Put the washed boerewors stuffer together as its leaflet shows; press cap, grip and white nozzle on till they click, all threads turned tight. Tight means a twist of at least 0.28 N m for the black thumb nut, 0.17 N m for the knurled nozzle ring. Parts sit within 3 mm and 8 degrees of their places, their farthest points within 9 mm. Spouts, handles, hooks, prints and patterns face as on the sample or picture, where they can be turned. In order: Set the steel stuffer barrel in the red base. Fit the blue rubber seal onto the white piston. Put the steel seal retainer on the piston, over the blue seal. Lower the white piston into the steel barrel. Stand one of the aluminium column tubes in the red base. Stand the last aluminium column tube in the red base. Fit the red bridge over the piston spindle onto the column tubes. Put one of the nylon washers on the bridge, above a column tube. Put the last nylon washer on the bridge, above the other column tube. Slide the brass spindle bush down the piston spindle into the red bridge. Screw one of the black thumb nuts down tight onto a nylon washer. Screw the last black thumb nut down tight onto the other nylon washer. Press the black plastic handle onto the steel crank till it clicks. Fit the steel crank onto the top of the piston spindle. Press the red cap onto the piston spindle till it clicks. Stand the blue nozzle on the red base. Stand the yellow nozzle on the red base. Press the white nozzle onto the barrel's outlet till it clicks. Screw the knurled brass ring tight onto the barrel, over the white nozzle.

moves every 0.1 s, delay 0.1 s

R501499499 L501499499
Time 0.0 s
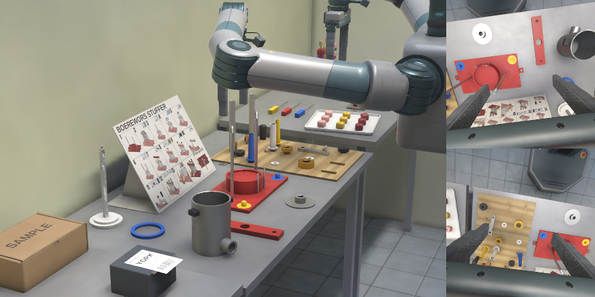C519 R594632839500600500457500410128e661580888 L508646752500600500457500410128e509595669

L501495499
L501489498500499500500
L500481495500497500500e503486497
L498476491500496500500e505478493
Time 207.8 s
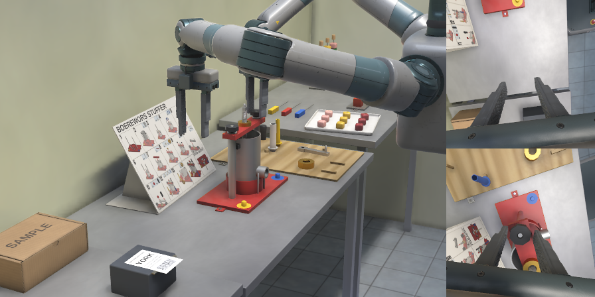C519 R527668816500600500560500420052e596559847 L481650705500600500589500454057e523580630

R501499501500465500500
R501500501500445500500
R501500501500434500500
R502500500500430500500e498522514
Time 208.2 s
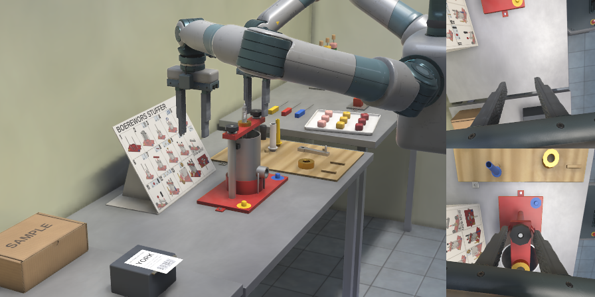C519 R527668816500600500587500451052e596562850 L481650705500600500589500454057e523580630

R502499500500428500500
R502499500500427500500
R502499500500427500500
R501499501500427500500
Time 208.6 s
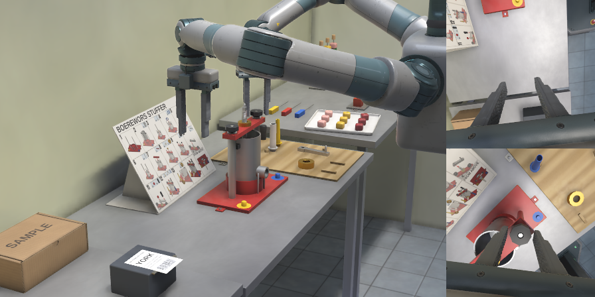C519 R527668816500600500595500530052e597569855 L481650705500600500589500454057e523580630

R501499501500428500500e499519509
R501499501500428500500
R501499500500428500500
R501499500500427500500e499516507
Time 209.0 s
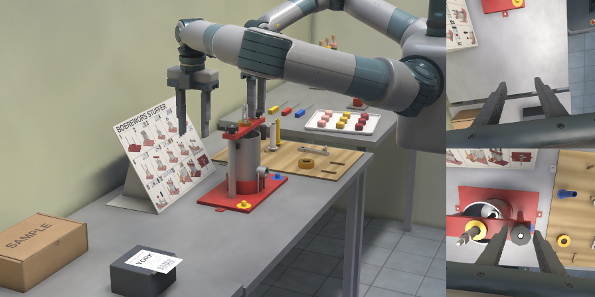C519 R527668816500600500542499591052e597575858 L481650705500600500589500454057e523580630

R502500500500427500500
R501500501500427500500
R502500501500427500500
R501499501500427500500e499514505
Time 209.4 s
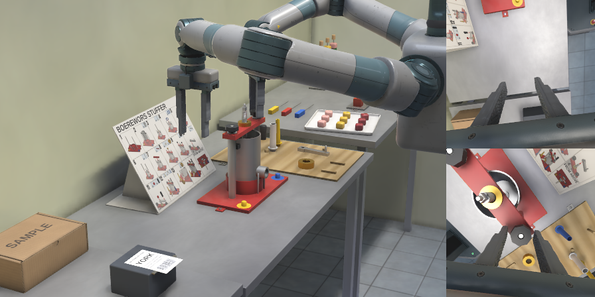C519 R527668816500600501461499592052e597580861 L481650705500600500589500454057e523580630

R502499500500428500500
R501499500500428500500
R502500500500428500500
R501500500500427500500e499513503
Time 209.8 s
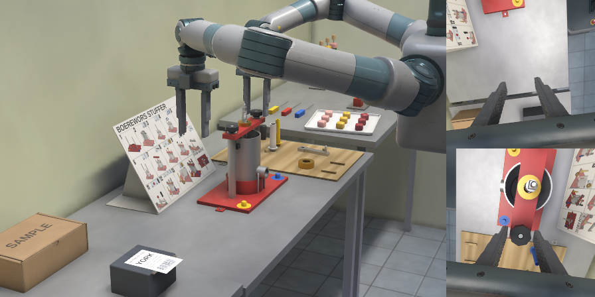C519 R527668816500600501406499534052e597584863 L481650705500600500589500454057e523580630

R501499501500427500500
R501499501500427500500
R502499500500427500500
R502499500500427500500e498509501
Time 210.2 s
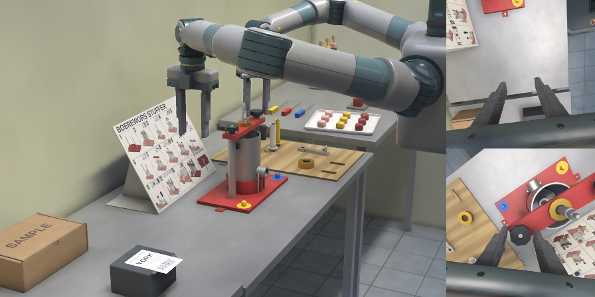C519 R527668816499600500412499453052e597588864 L481650705500600500589500454057e523580630

R502499500500427500500
R501499500500437500500
R501499500500455500500
R501500500500474500500
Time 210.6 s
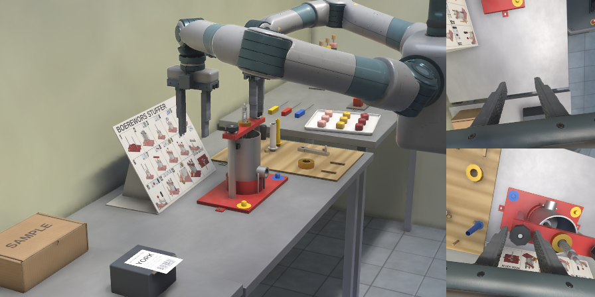C519 R527668816500600499471499404052e597591865 L481650705500600500589500454057e523580630

R502500500500488500500
hold
hold
R502499501500500500460
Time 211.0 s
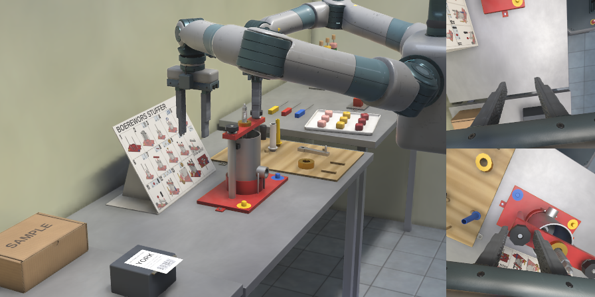C519 R527668816500600499486499401052e597592865 L481650705500600500589500454057e523580630

R501499501500500500460
R501499501500500500460
R501499500500500500490
R501499500500500500490
R501499500500500500490
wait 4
R501499500500522500500
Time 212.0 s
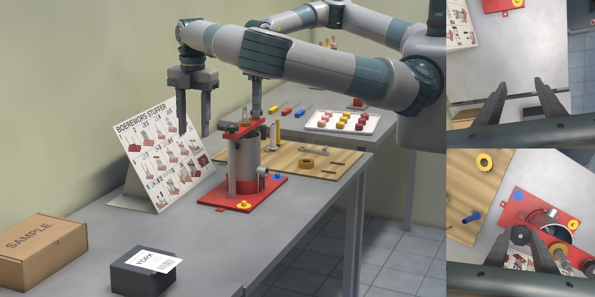C519 R527668816500600500486500401038e597592865 L481650705500600500589500454057e523580630

R501499500500543500500
R501499500500560500500e498492496
R501499500500565500500
R501499500500567500500
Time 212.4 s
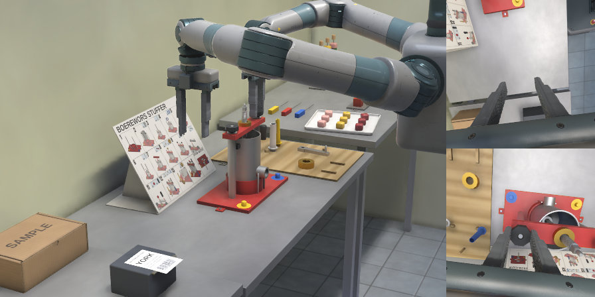C519 R527668816500600500443500418038e597591865 L481650705500600500589500454057e523580630

R501499500500568500500
R501499500500568500500e498489495
R501499500500568500500
R501499500500568500500
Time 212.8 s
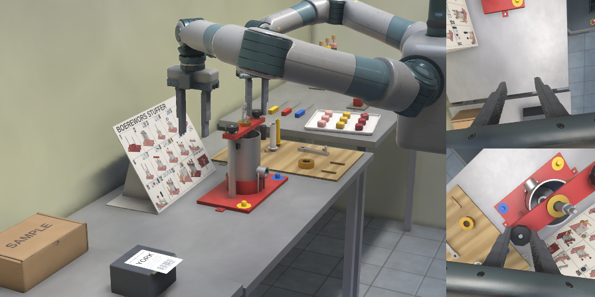C519 R527668816500600500402500481038e597588864 L481650705500600500589500454057e523580630

R501499500500568500500
R502499500500569500500e498490495
R502499500500569500500
R502499500500568500500
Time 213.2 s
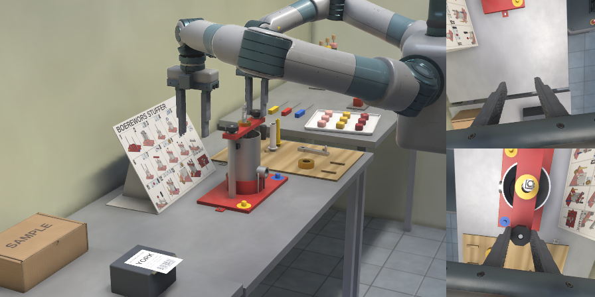C519 R527668816500600500417500556038e597584863 L481650705500600500589500454057e523580630

R502499500500568500500e498490494
R502499500500568500500
R502499500500568500500e498487492
R502499500500568500500
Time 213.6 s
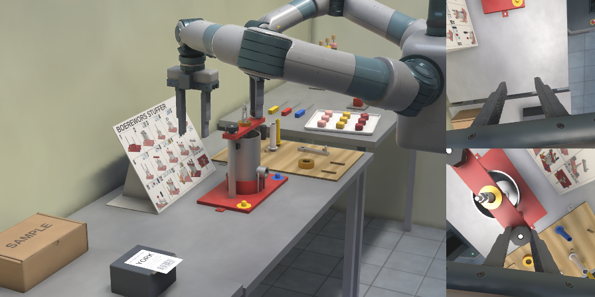C519 R527668816500600500480500598038e597580861 L481650705500600500589500454057e523580630

R502499500500568500500
R502499500500568500500e498486491
R502499499500568500500
R502499499500568500500
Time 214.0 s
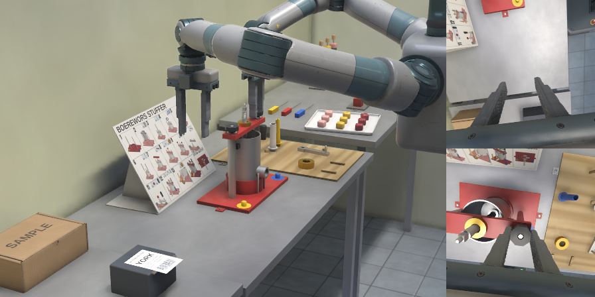C519 R527669816500600500555500584038e597575859 L481650705500600500589500454057e523580630

R502499499500568500500
R502499499500568500500
R502499499500569500500e497483487
R502499499500568500500
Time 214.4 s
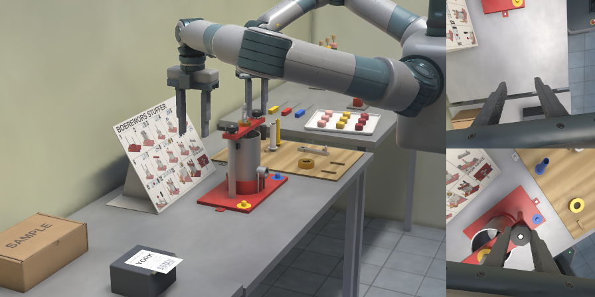C519 R527669816500600500598500521038e597570856 L481650705500600500589500454057e523580630

R502499499500568500500
R502499499500568500500
R501499499500565500500
R501499499500547500500
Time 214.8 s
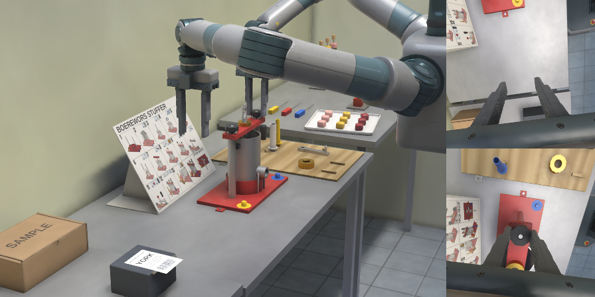C519 R527669816500600500584500446038e596564851 L481650705500600500589500454057e523580630

hold
hold
hold
hold
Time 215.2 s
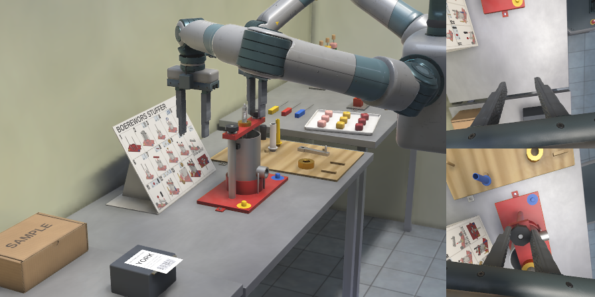C519 R527669816500600500563500423038e596560848 L481650705500600500589500454057e523580630

hold
R501499499500500500514
hold
hold
hold
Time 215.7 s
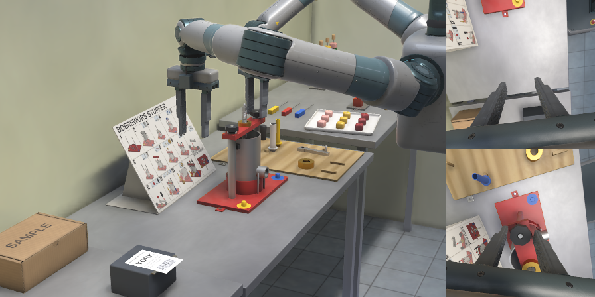C519 R527669816500600500563500422052e596560848 L481650705500600500589500454057e523580630

R502499501500487500500
R502499501500465500500
R502499501500445500500
R502500501500433500500e500521515
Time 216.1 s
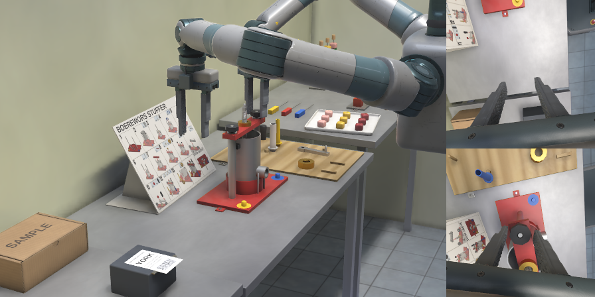C519 R527668815500600500573500432052e596561849 L481650705500600500589500454057e523580630

R501499501500429501500
R501500501500428501500
R501499500500428500500
R502499501500427500500
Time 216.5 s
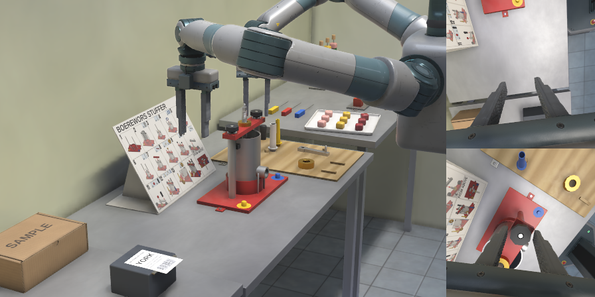C519 R527669816500600500600500503052e596568854 L481650705500600500589500454057e523580630

R502499500500427500500e499519510
R502499501499427500500
R501500501500428500500
R501499500500428500500
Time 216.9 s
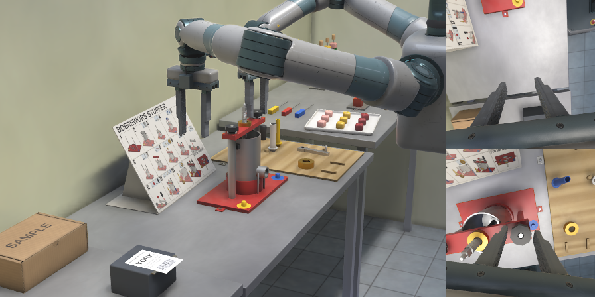C519 R527669816500600500565500576052e597574858 L481650705500600500589500454057e523580630

R501500500500428500500e498517506
R502499500499427500500
R502500501499427500500
R501499501499427500500e499515505
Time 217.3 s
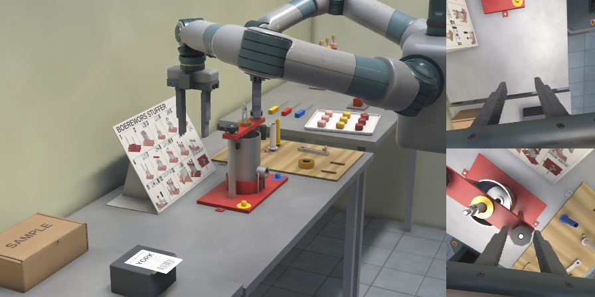C519 R527669816501600500488500599052e597579861 L481650705500600500589500454057e523580630

R501499501500427501500
R501499500500427501500
R502499500500428500500
R502500500500428500500e497514502
